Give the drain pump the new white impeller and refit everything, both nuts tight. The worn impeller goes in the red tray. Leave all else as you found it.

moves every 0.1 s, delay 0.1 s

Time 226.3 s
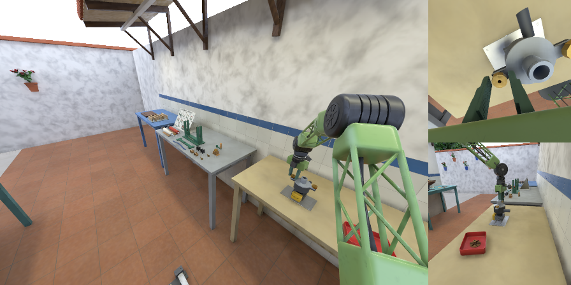C526 R628656435501600500553500415034e597528345

R500501500500491500500
hold
hold
R500500500500500500488
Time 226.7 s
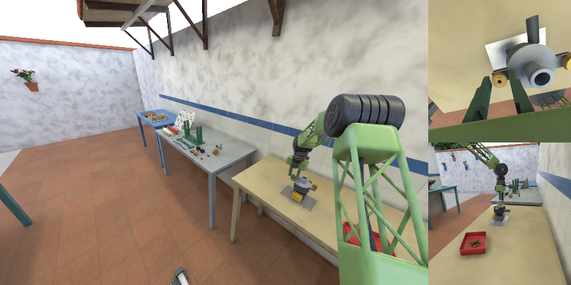C526 R628656435501600500563500422034e597527345

hold
hold
hold
hold
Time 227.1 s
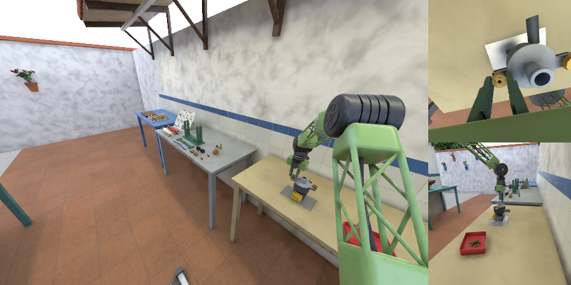C526 R628656435501600500563500422025e597528345

R500500500500500500496
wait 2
R500500500500517500500
R500500500500535500500
R500500500500542500500
R500500500500542500500
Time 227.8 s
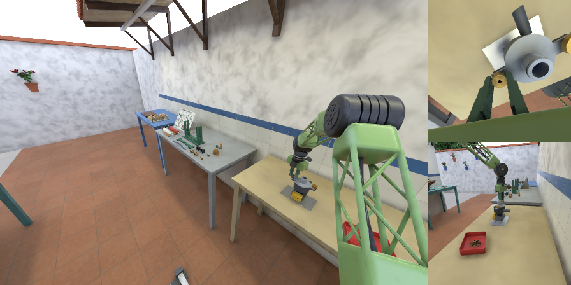C526 R628656435501600500535500406025e597528345

R500500500500541500500
R500500500500541500500
R500500500500542500500
R500500500500542500500
